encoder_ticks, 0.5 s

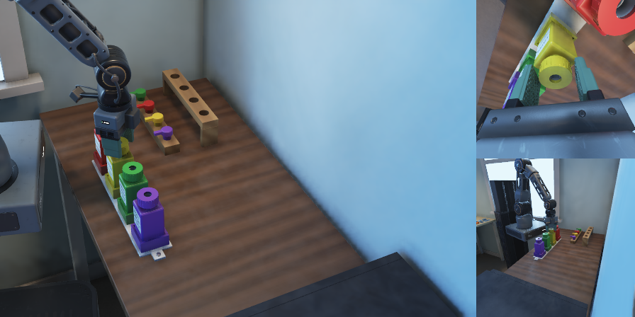R joints -6 5 139 0 35 -146, 353 29 894, 1 0 -100, 48 88 0, 51. Torso joints 458. Base. Camera 345 -1092 1728, 19 76 -62, 98 -20 5
1982,2110,3626,2044,2449,392,51,458,0,0,2048

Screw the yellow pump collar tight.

1987,2111,3625,2050,2450,175,36,458,0,0,2048
